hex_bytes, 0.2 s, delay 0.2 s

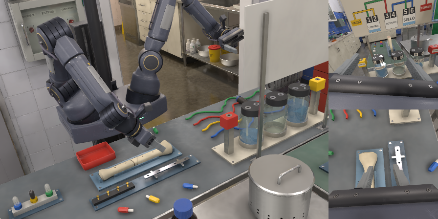R -83 651 962, 54 78 31, 51 0 -86, 46. L 314 442 1376, 48 8 -88, -86 27 -44, 110. Base. Camera 741, -4 47 88, 100 9 0

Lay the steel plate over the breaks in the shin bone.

7C3890848800800800960800800800800800800000800800800
